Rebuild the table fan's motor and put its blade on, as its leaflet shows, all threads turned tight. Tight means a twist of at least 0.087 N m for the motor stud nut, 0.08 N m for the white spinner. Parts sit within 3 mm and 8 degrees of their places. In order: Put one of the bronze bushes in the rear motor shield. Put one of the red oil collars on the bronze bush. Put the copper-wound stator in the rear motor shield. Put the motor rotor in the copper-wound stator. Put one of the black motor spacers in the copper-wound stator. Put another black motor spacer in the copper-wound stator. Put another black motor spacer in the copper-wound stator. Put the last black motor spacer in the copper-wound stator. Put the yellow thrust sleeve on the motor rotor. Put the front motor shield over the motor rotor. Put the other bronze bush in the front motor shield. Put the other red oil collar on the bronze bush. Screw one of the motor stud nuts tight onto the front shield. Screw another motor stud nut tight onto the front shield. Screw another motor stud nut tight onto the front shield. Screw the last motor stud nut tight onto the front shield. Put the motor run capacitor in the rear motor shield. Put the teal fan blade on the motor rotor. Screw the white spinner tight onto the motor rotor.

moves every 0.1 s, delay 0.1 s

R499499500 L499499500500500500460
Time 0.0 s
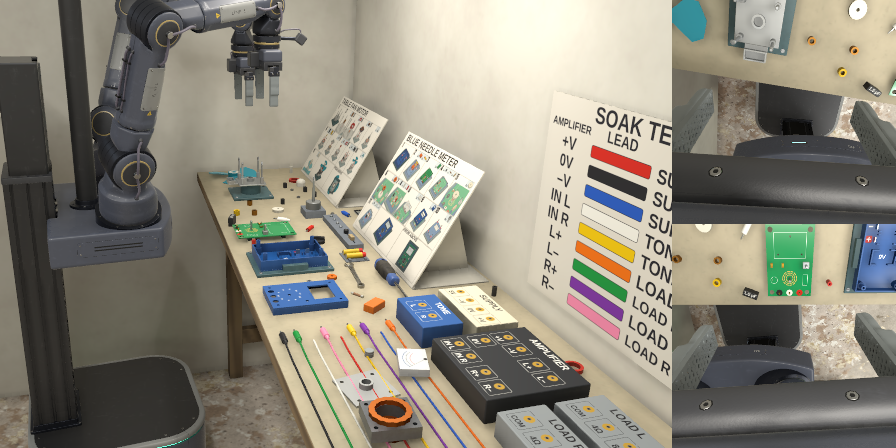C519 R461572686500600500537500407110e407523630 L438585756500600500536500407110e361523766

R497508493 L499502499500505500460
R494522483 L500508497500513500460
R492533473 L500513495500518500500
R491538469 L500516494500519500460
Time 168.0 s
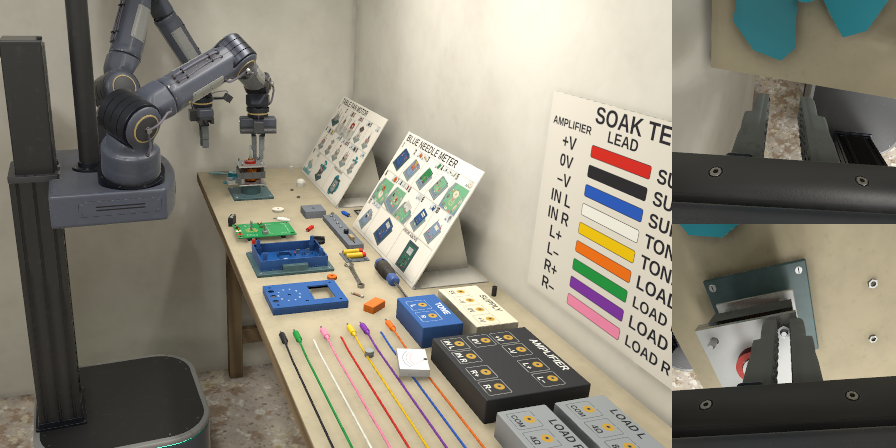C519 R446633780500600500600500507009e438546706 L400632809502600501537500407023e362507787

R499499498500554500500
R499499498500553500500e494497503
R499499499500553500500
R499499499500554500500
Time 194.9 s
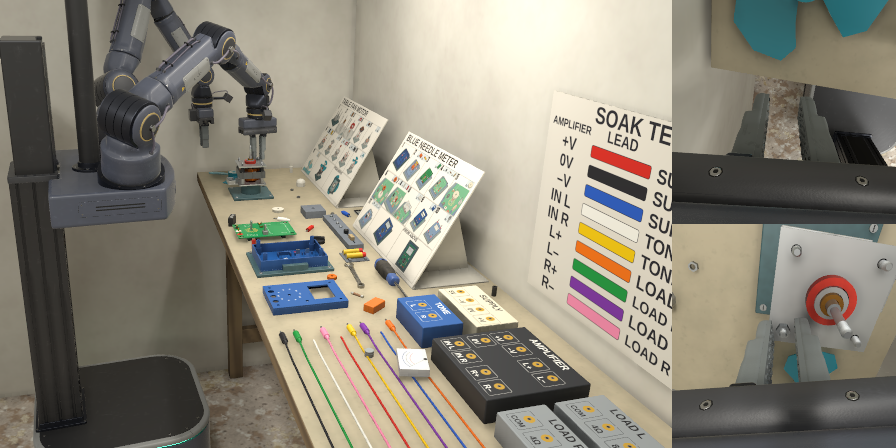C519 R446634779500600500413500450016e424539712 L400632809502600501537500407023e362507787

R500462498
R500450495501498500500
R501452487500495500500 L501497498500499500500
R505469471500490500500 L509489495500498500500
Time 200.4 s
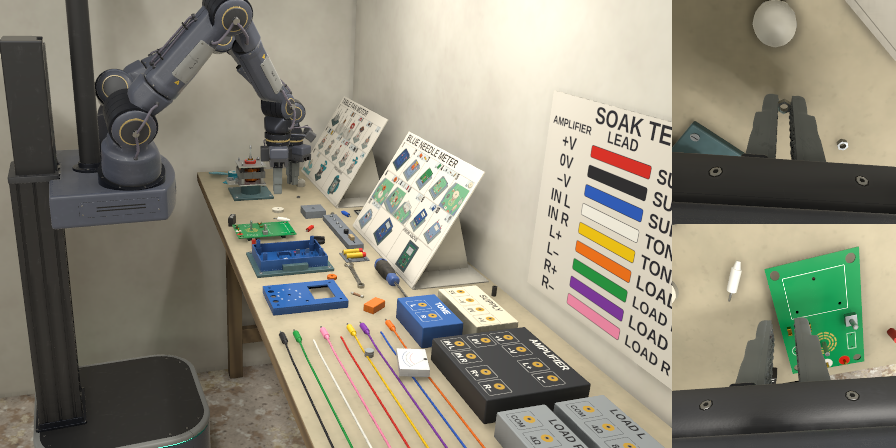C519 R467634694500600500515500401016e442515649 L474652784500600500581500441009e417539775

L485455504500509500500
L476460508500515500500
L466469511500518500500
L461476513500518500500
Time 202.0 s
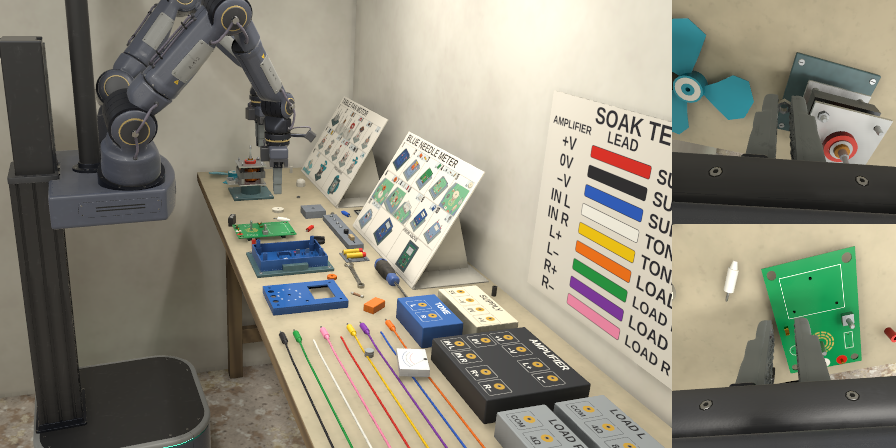C519 R468633692500600500514500401016e442515647 L448626790500600500545500410009e390514780

R502501495500500500500 B506452482
B506451482
B506457483
B504470488
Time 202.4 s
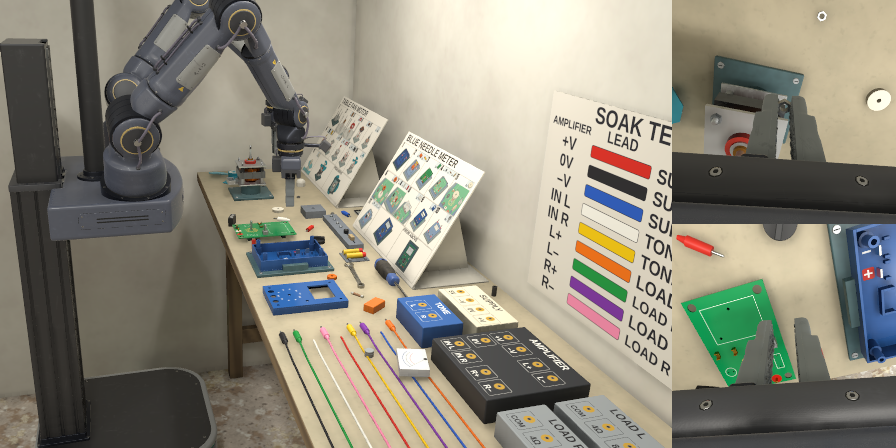C519 R478634666500600500509500400016e449515626 L464625765500600501540501408009e404514761

B502485494
hold
hold
hold
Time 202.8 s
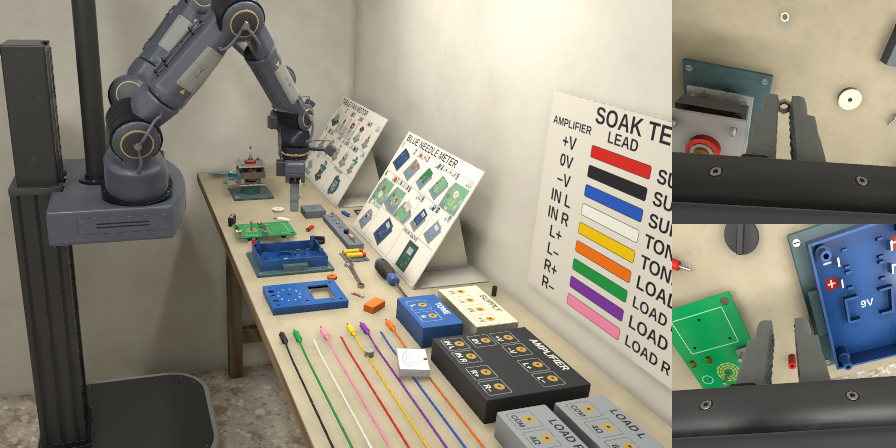C519 R480634659500600500507500400016e451515617 L467625759500600500538500408009e409514753

hold
hold
hold
hold
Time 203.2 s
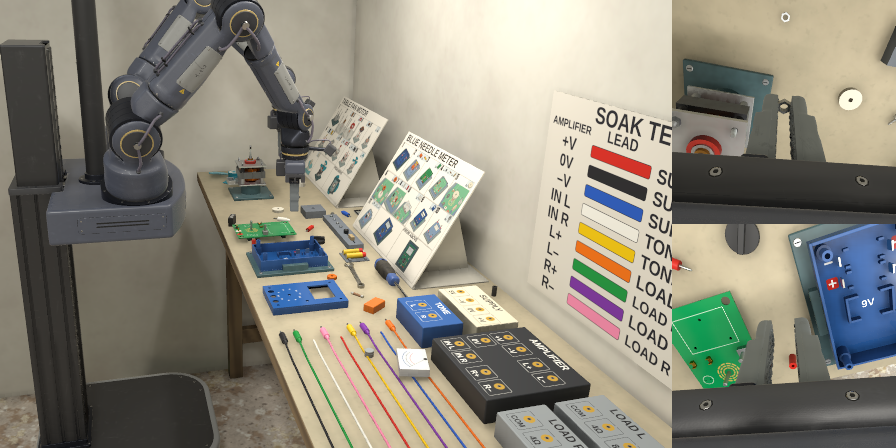C519 R480634659500600500507500400016e451515617 L467625759500600500538500408009e409514753

L495496501500493500500
L491493502500486500500
L488490504500483500500
L486488505500483500500
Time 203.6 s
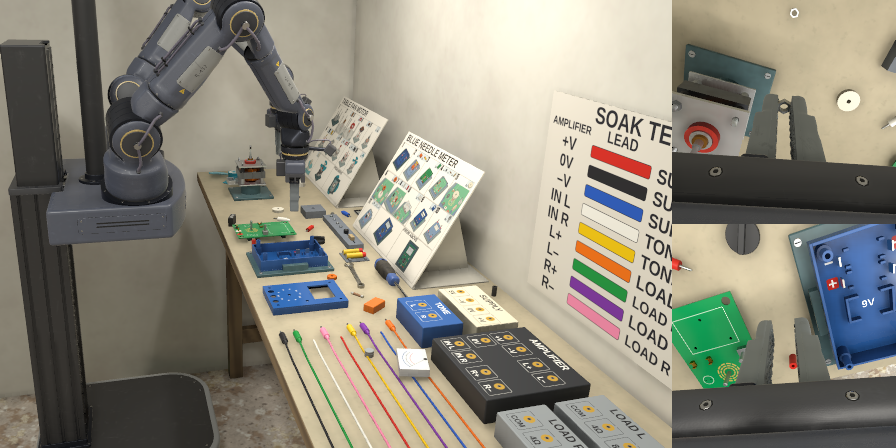C519 R480634659500600500507500400016e451515617 L465624760500600500550500414009e408513752

L484487505500483500500
L483486505500483500500
L483486506500483500500
L484488506500484500500
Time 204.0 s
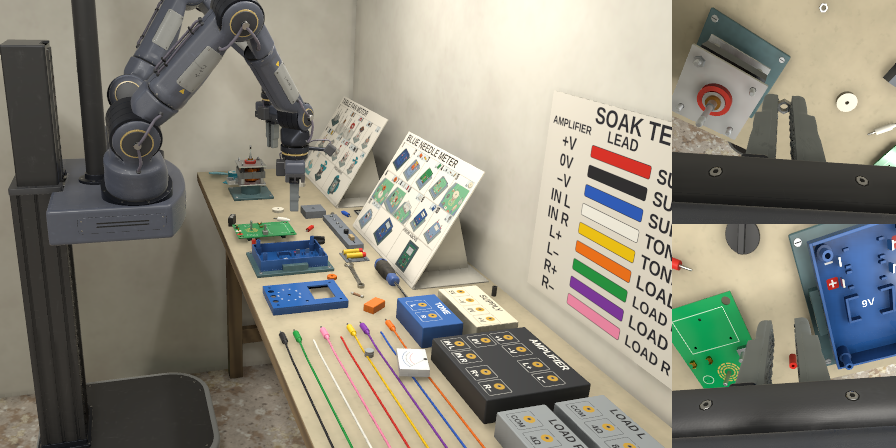C519 R480634659500600500507500400016e451515617 L458618762500600500571500429009e401508750

L483493506500483500500
L485500505500484500500
L488511504500488500500
L491519503500493500500
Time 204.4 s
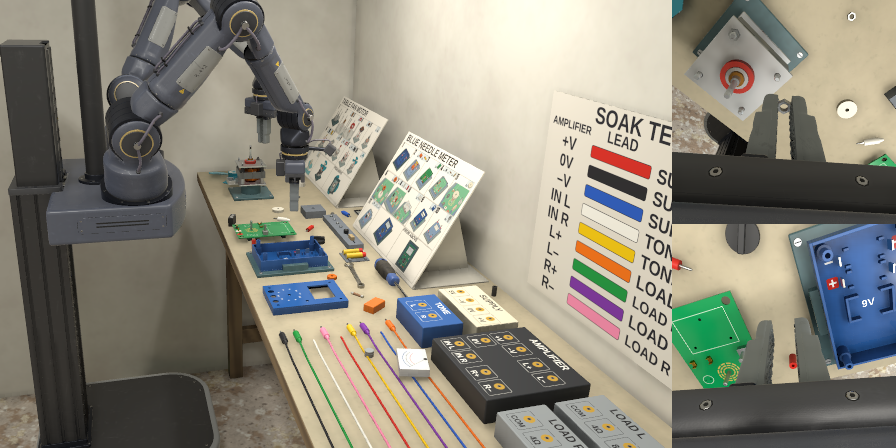C519 R480634659500600500507500400016e451515617 L452617765500600500586500448009e395506749

L494522501500497500500
L498519500500495500500
L499510500500478500500
L499503500501459500500
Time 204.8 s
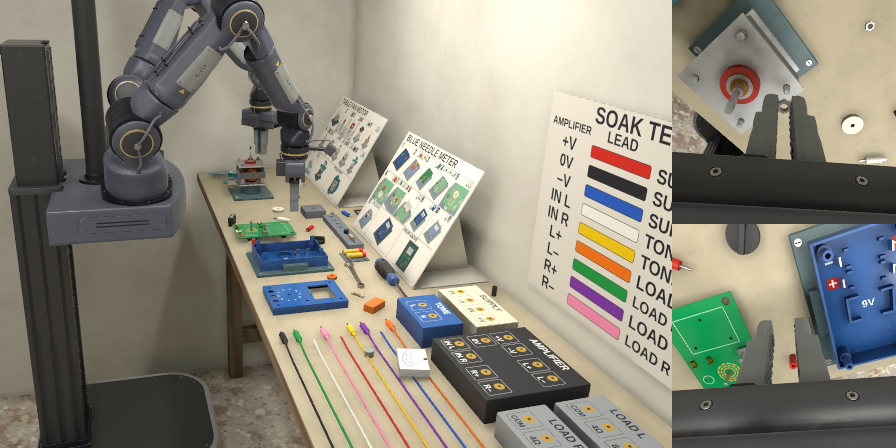C519 R480634659500600500507500400016e451515617 L450626765500600500591500459009e400508751

L499499499501451500500
L500499499500449500500
L500499499500448499500
L499499499500448500500
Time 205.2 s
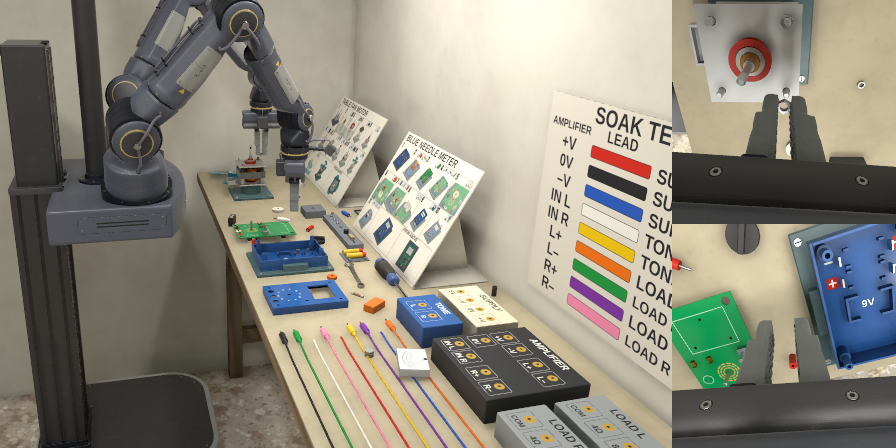C519 R480634659500600500507500400016e451515617 L450626765500600500595500530009e403507745

L499499499500449500500
L499499500500450500500
L499500500500449500500
L499500500501449500500
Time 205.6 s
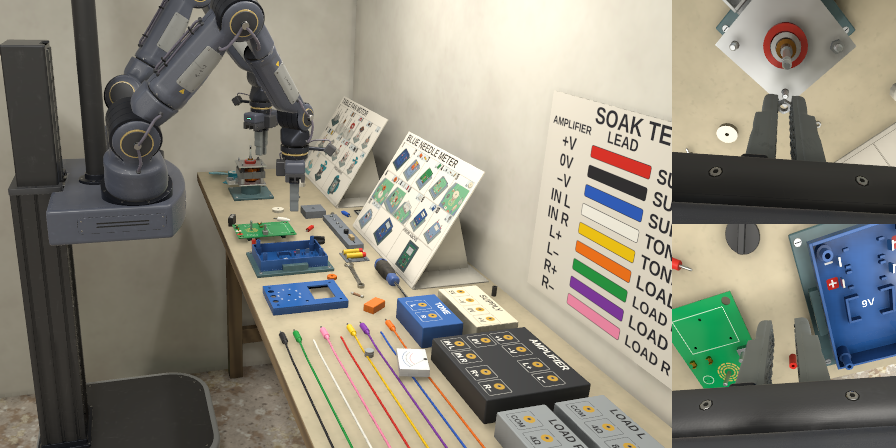C519 R480634659500600500507500400016e451515617 L450626765500600500547500588009e407507738

L499499500501448500500
L499499499500449500500e509503484
L499500499500449500500e513505479
L499500500500452500500e521510466
